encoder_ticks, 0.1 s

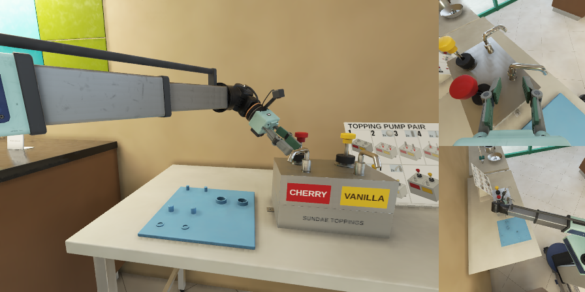R joints -60 92 182 182 -53 -93 -85, 614 618 992, 67 -43 -60, -58 -81 -8, 42. Torso joints 612. Base. Camera 507 38 1100, -16 97 -19, 99 16 1
1364,3094,182,182,1445,989,1086,42,612,0,0,2048

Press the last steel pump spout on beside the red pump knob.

1357,3082,183,183,1407,989,1089,42,612,0,0,2048
